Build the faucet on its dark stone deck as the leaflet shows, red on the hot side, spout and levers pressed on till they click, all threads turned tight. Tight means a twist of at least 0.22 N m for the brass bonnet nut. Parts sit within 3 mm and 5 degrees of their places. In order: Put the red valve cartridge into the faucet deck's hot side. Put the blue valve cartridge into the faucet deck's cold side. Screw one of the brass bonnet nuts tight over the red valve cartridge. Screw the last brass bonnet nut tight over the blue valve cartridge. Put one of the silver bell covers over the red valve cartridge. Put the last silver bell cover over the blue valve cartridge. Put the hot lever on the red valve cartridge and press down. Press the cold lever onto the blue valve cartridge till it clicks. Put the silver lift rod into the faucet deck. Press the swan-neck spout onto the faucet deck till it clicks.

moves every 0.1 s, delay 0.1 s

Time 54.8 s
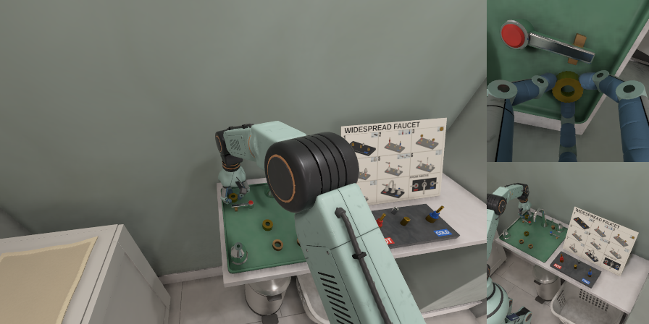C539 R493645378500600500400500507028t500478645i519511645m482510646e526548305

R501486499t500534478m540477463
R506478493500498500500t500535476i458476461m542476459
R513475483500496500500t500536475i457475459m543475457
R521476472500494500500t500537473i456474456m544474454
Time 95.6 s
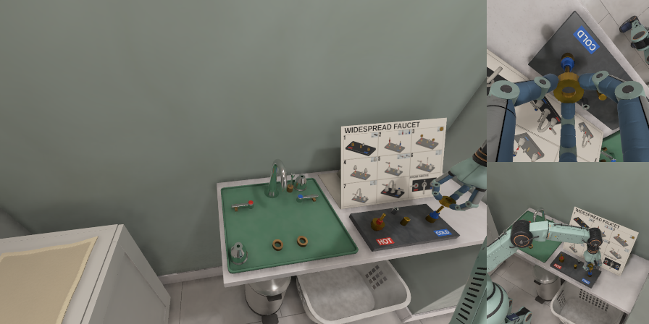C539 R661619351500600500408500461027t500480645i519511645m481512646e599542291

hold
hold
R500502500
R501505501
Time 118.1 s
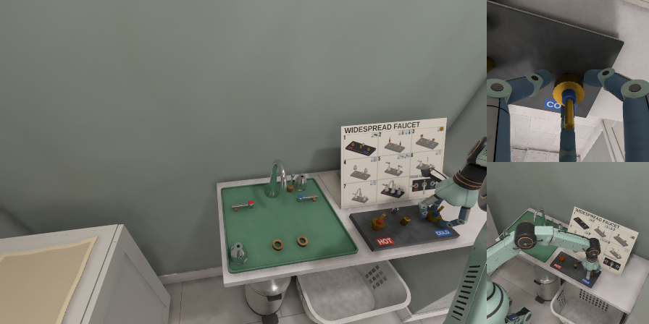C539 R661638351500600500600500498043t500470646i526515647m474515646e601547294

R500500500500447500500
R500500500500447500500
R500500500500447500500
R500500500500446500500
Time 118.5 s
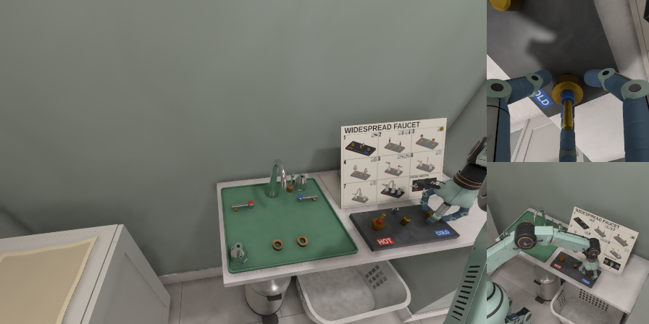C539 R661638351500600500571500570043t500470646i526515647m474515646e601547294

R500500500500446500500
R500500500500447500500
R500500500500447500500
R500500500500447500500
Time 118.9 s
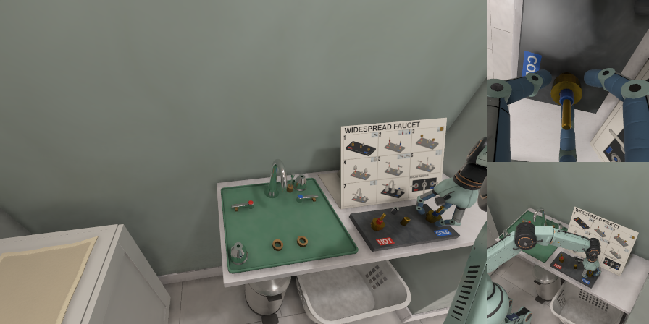C539 R661638351500600500498500600043t500470646i526515647m474515646e601547294

R500500500500446500500
R500500500500446499500
R500500500500450499500
R500500500500469500500
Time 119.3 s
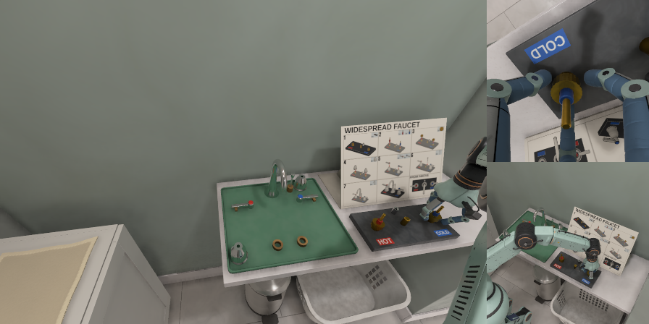C539 R661638351500600500427500568043t500470646i526515647m474515646e601547294

R500500500500489500500
hold
hold
Rt500505500i496497500m504498500
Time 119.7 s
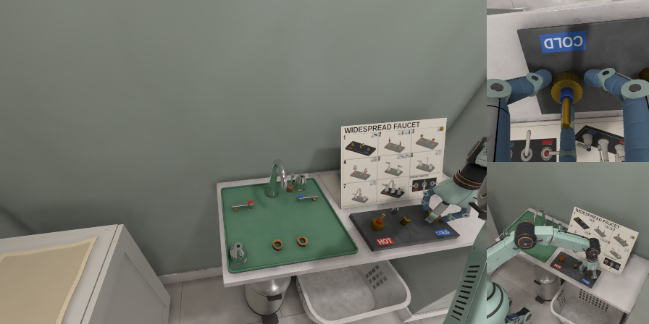C539 R661638351500600500411500545043t500470646i526515647m474515646e601547294

hold
Ri496497500m504498500
Ri495497500m504498500
Ri499499500m501500500
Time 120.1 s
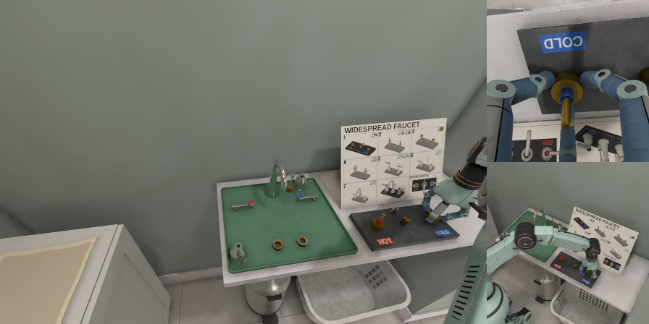C539 R661638351500600500411500545035t500474647i522512647m478513646e601547294

Rt500507497i492495496m508496496
Rt500514494i484491491m516491492
Rt500519491i477487486m522487487
R500499501500504500500t500516493i482490490m517490491
R500499500500522500500t500514494i484490491m514490492
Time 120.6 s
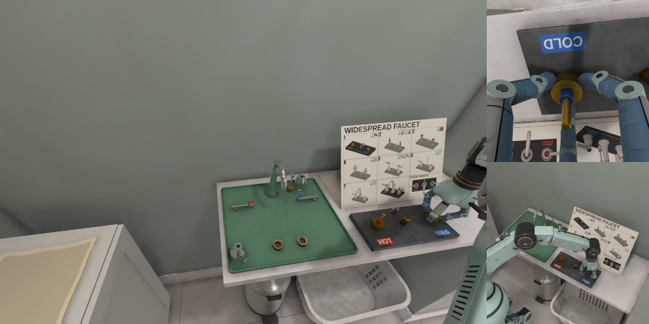C539 R661638351500600500411500546029t500476646i519511645m482512645e601547294

R500499500500542500500i484491492
R500499500500551500500
R500499500500554500500t500515494i482491491m515488492
R500499500500554500500t500518493i480489489m517487490
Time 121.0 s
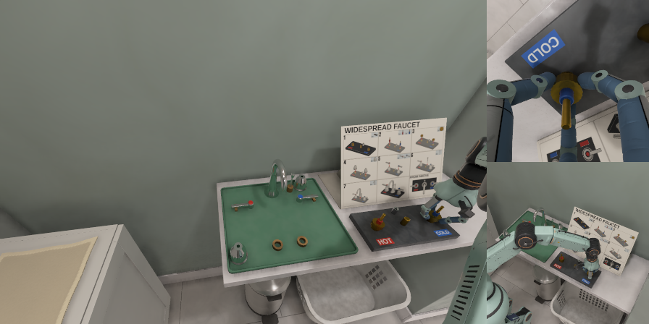C539 R661638351500600500454500589029t500476646i519510645m482512645e601547294

R500499500500554500500t500520491i478488487m520485488
R499499500500553500500i477487486m521484486
R499499500501554500500t500520490
R499499500501554500500
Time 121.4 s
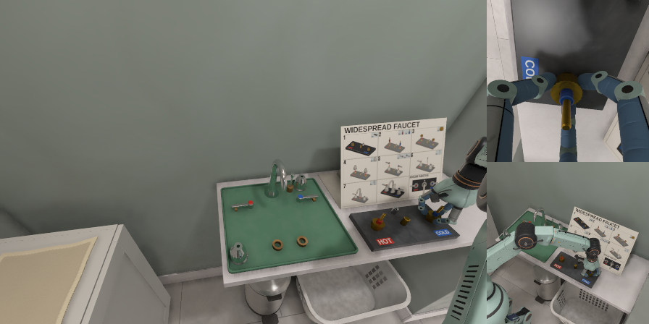C539 R661638351500600499533500595028t500477646i518511645m481512645e601547295

R499499499500554500500
R499499500500553501500
R499499500500554501500
R499499500500553500500
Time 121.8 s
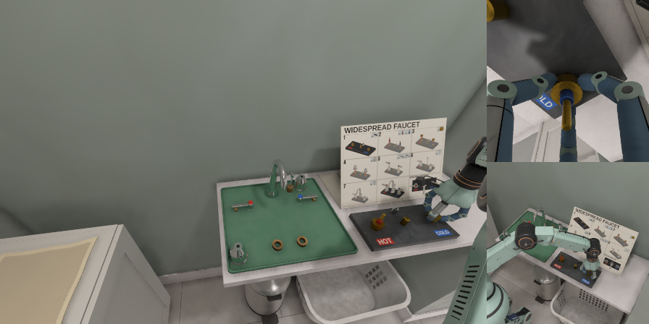C539 R661639351500600500591500542028t500477645i518511645m481512645e601547295

R498499500500554500500
R498499500501553500500
R498499500500553500500t500519491m521482486
R498499500500553500500
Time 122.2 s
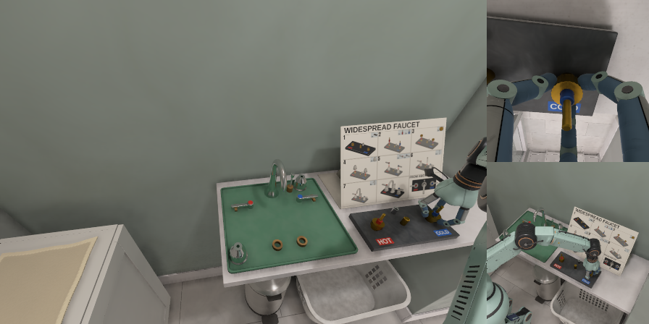C539 R661639351500600500593500463028t500477645i518511645m481513645e601547295

R498499501500554500500
R498499501500553500500
R498499501500552500500
R498499501500549500500
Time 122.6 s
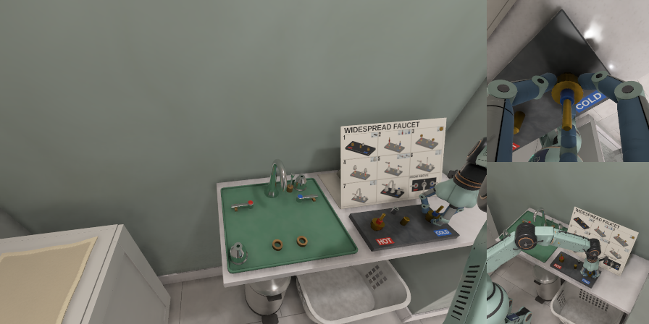C539 R661639351500600500538500408028t500477645i519511645m481512645e601547295

R499499501500543500500
R499499501500536500500
R499499501500530499500i474490485
R499499501500525499500
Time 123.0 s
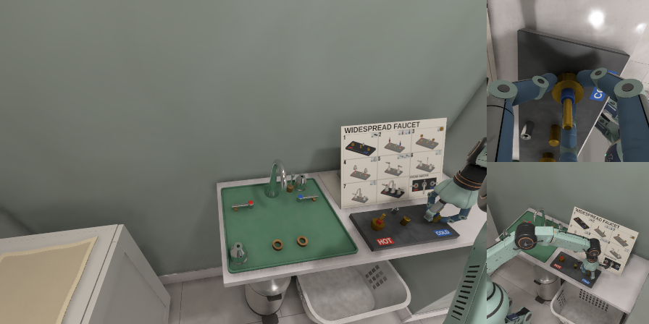C539 R661639351500600500478500402028t500478645i521507645m483512645e602547295

R500499501501520500500i472493485m518481486
R500499501501511500500
R500499501500504500500i471495485m517479486
hold
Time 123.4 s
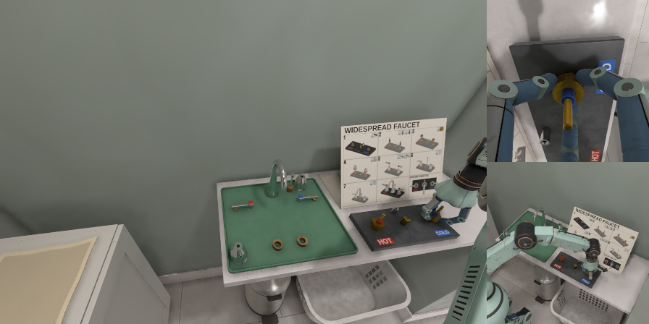C539 R661639351500600500457500410028t500478645i522506645m484513645e601547294

Ri470496485m516478486
R500499501500502500500t500520490i467495483m519476484
R500499501500508500500t500522488i465494480m521475481
R499499501500514500500i465493480m522475481
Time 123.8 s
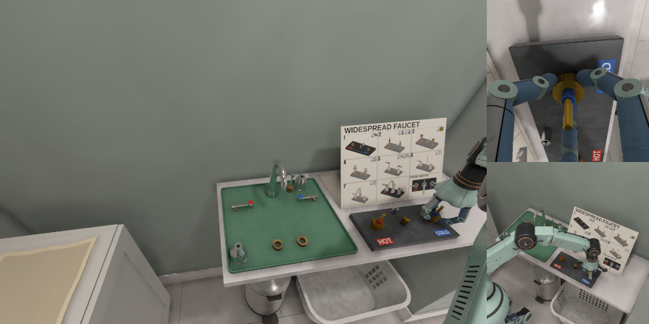C539 R661639351500600500454500411028t500478645i521507645m483513645e601547295

R499499501500511500500i464493479m522475481
hold
Ri464494479m522474480
hold
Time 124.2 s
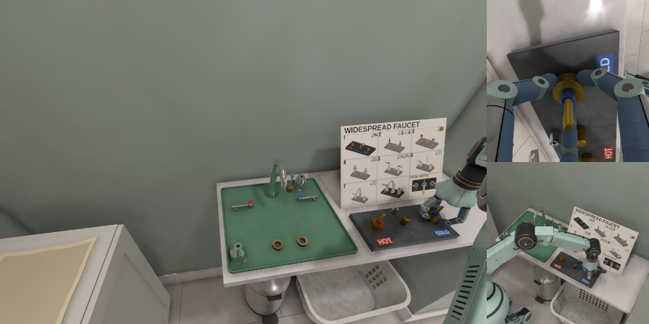C539 R661639351500600500445500417027t500478645i521508645m483513645e601547295

Rt500517492i471492485m520482486
R500500500500498500500t500506498i490498497m506493497
R500500500500496500500t500499500i501500500m499501500
R500500500500497500500t500497500i503501500m497502500
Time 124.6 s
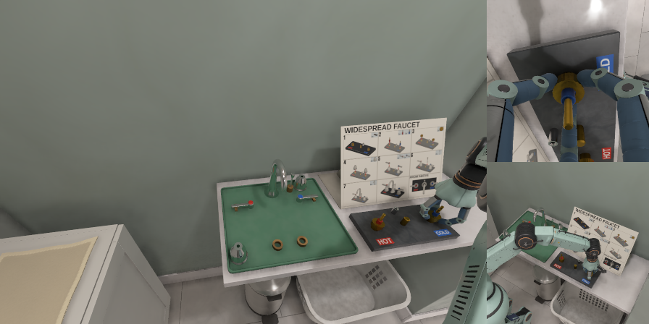C539 R661639351500600500447500415029t500478645i522508646m483513645e602547295

Rt500495500i504502500m496502500
R500499500t500493500i504505500m493502500
R500495500t500494501i503506500m493501501
R500484500
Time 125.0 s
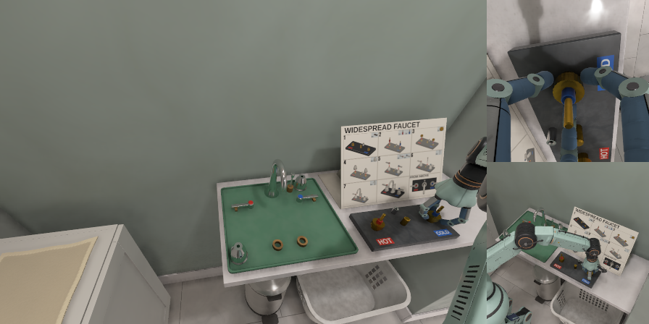C539 R661638351500600500448500414040t500471646i526511646m478515645e601547295

R500473500
R499466500
R498465499500499500500
R492471498500495500500
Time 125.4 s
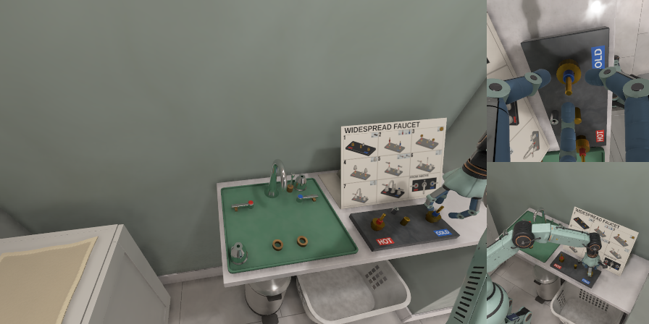C539 R661626351500600500449500414045t500469646i527515646m474515646e600544293

R483479497500490500500
R470486496500484500500
R458491494500478500500
R451495493500474500500
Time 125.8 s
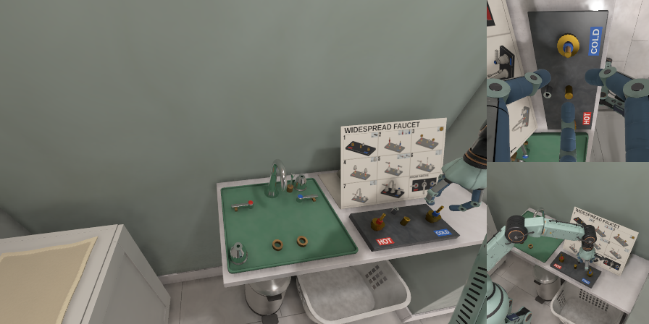C539 R651618350500600500466500406046t500469646i527515646m474515646e593537289

R450497492500473500500
R449499492499473501500
R450500492499473501500
R452502493500474501500
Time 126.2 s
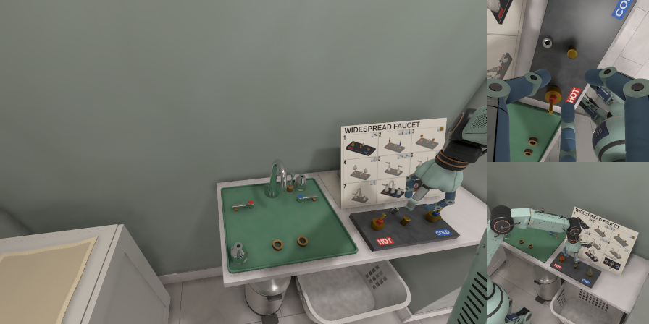C539 R629617347501600500506500400046t500469646i527515646m474515646e579526283

R456504494500477501500
R467509495500485501500
R480514497500494500500
R491520499
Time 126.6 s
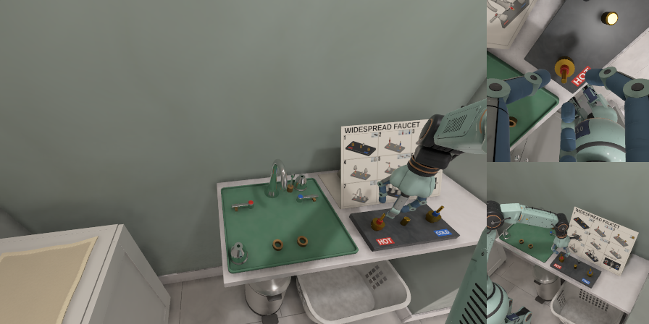C539 R612619344500600500534500406046t500469646i527515646m474515646e570520277

R498525500
R500530500500500501500
R500533500
R500528501
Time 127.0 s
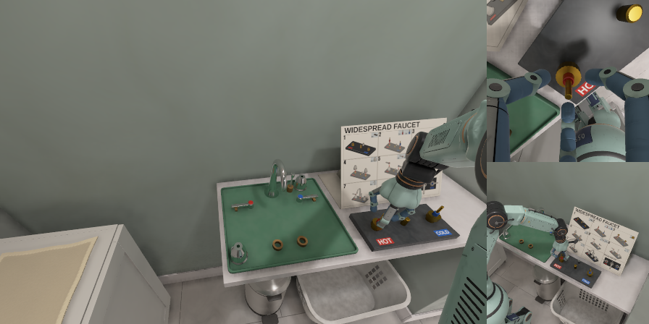C539 R611631344500600500534500406046t500469646i527515646m474515646e570522280

R500521500
R500511500
hold
hold
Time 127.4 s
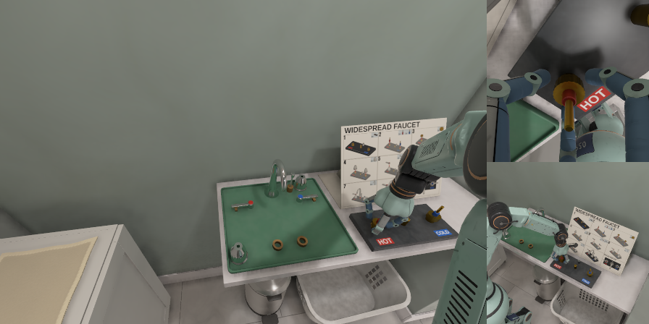C539 R611639344500600500534500406046t500469646i527515646m474515646e573525284

Rt500504500i496498500m504497500
Ri491496500m508495500
Rt500505500m503498500
Rt500504500i496499500m504498500
Rt500504500i501501500m499500500
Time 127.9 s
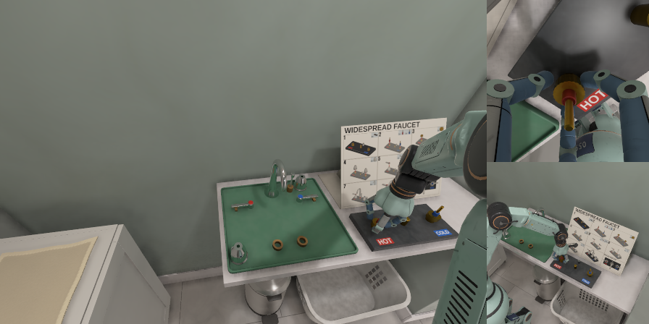C539 R611639344500600500534500406035t500474646i521512647m478512646e573525284

Rt500502500i499500500
Rt500505498i491495497m508496497
Rt500513494i479488490m519489490
Rt500520489i471483482m528484483
R500500500t500515493i477487487m522488488
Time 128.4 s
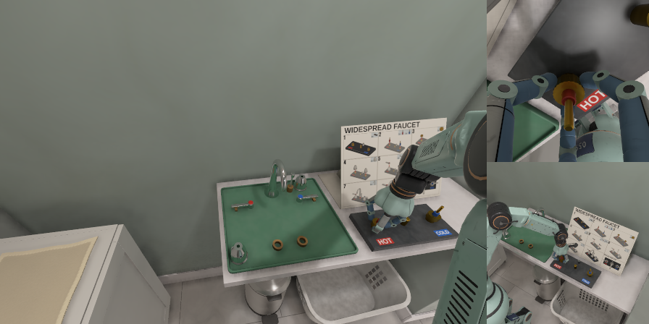C539 R611639344500600500534500406029t500478645i520512646m480511646e573525284

R500500500500501500500
R500499500500509500500
R500499500500518500500
R500500500500522500500t500516492i475488485m522487487
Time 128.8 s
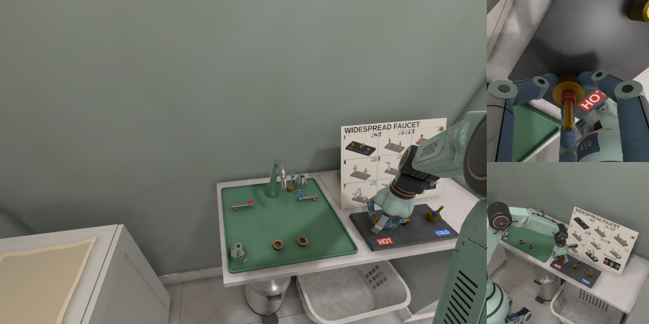C539 R611639344500600500526500403028t500479645i520510646m481511645e573525284

R500500500500522500500t500518491i471488483m523484485
R500499500500519500500t500521489i468488480m525481482
R500499500500516500500t500522489i466488479m526479481
R500500499500510500500t500522488m525479481
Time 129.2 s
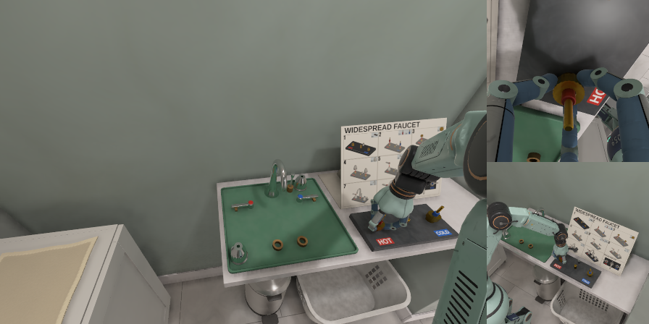C539 R611639344500600500496500400028t500479645i521508646m483513645e573525284

Ri465489478m524478481
hold
Ri464491478m523477481
Rt500517492i474489485m519482487
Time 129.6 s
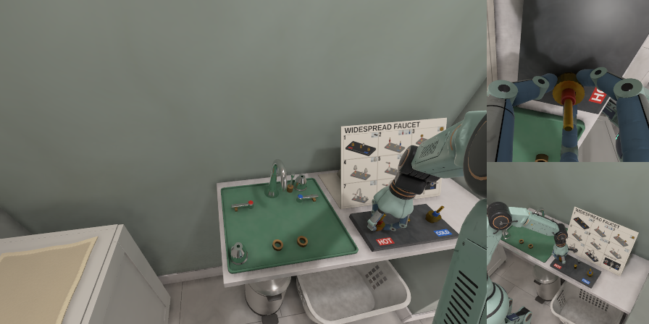C539 R611639344500600500491500400028t500479645i522507646m484513645e572525284

R500500500500498500500t500506498i490497497m507494497
R500500500500496500500t500499500i501500500m500501500
R500500500500497500500t500497500i502502500m498502500
Rt500495500i504502500m496503500
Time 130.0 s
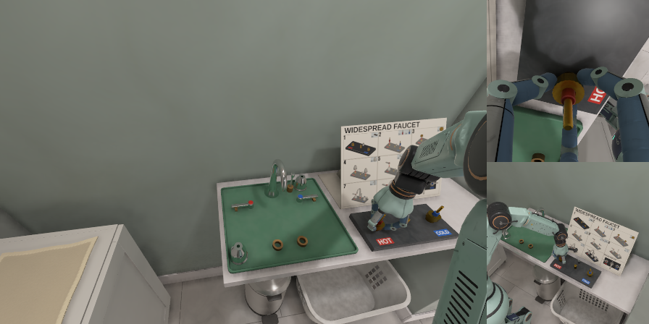C539 R611639344500600500495500400031t500477646i523508646m482514646e573525284

R500499500t500484500i512510500m485507500
R500495500t500485501i512511500m484506501
R500483500t500490501i508509500m488504501
R500470500
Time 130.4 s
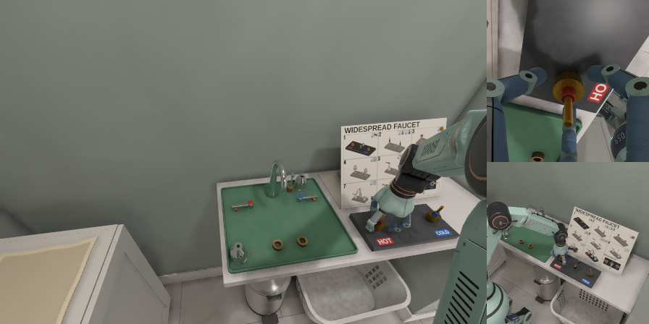C539 R611637344500600500495500400058t500462646i533517646m469519646e572524284

R500463500i500502500
R498463499500498500500
R489473497499491500500
R478482496499483500500
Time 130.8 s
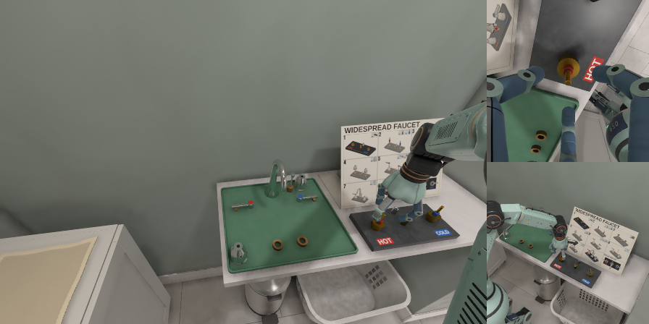C539 R610622343500600501498501400062t500461647i534519646m467520647e569520278

R464490494500474500500m499499500
R454495491500467500500
R449499489499463501500
R447501489499461501500
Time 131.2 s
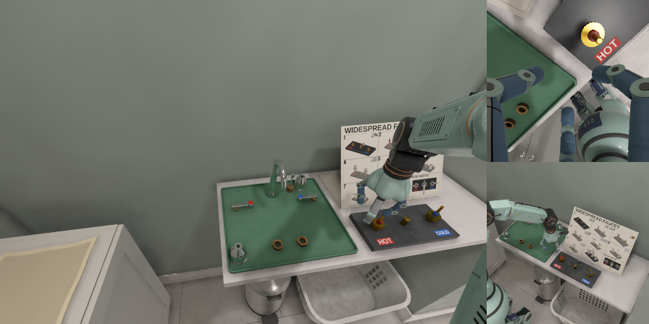C539 R593618340501600500540500408062t500461647i534520646m466519647e562516270

R448502490500462501500
R447502490500462501500
R448502490500462501500
R448502490500462501500
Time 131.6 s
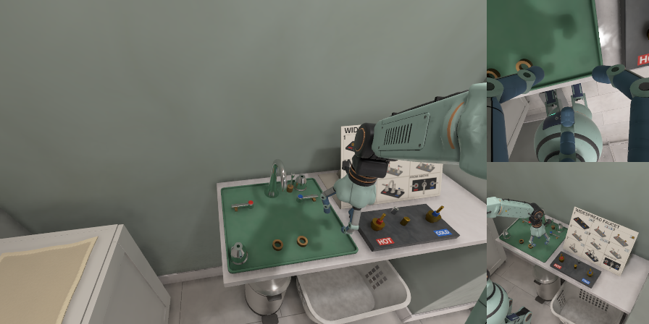C539 R570619336501600500584499445062t500461647i534520646m466519647e555513262

R447502490500462501500
R446502490500462501500
R447502490500462501500
R448502490499462501500
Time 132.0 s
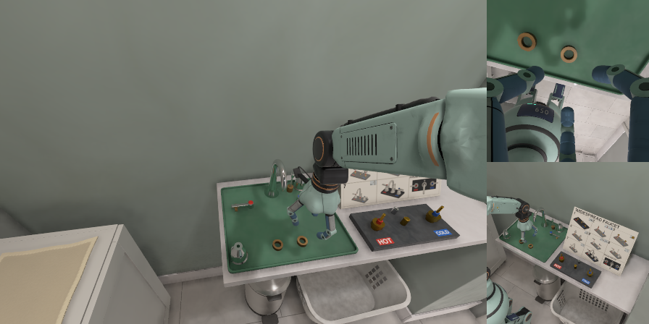C539 R547619331501600500600499500062t500461647i534520646m466519647e552511257

R447501490499461501500
R447501490500462501500
R446502490500462501500
R446503490500462501500
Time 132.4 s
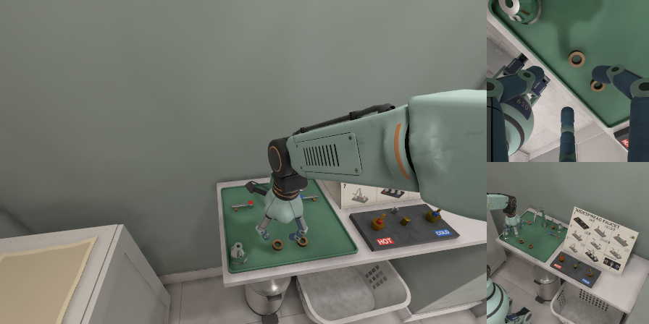C539 R524620326501600500583499555062t500461647i534520646m466519647e550511257

R449505491499465501500
R452507492499470501500
R464512494500482501500
R477514496
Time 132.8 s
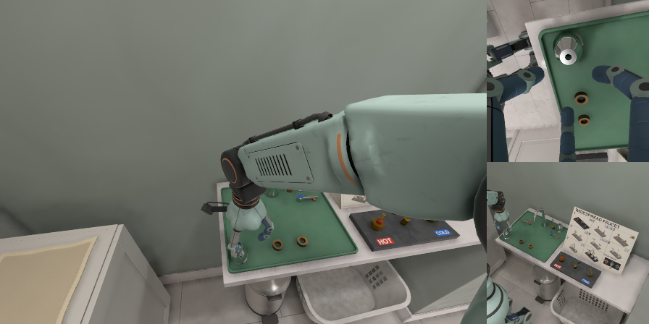C539 R503622322501600500548499588062t500461647i534520646m466519647e545513261

R489510498
hold
hold
hold
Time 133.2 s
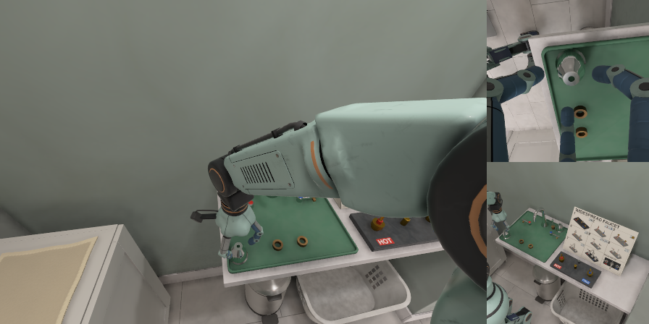C539 R498626322500600500546500589062t500461647i534520646m466519647e542514264

hold
R502511502
R503523504
R502531504
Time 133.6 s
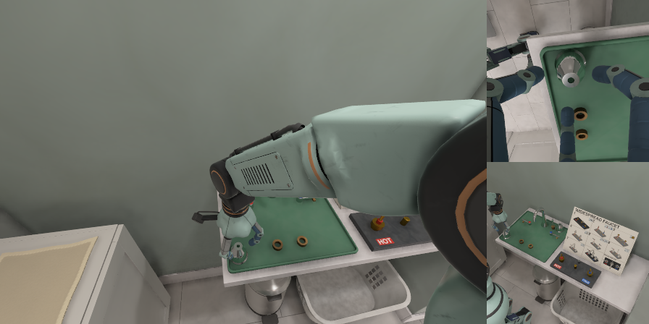C539 R499629322500600500546500589062t500461647i534520646m466519647e542515265

R501533502
R500528500
R500520500
R501511500
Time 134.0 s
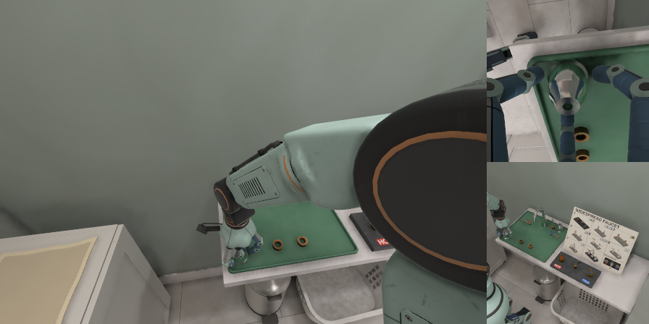C539 R499642323500600500546500589062t500461647i534520646m466519647e537518272

hold
hold
hold
Rt500505500i491495500m505498500
hold
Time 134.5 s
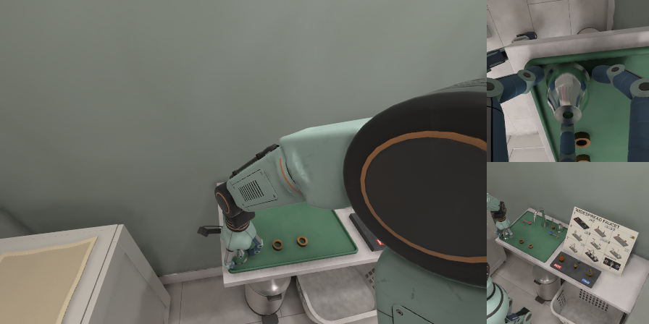C539 R499644323500600500546500589062t500461647i534520646m466519647e536519274

Rt500505500i496498500
Rt500505500i497498500m504498500
Rt500504500m504498500
Rt500511497i486492495m514492495
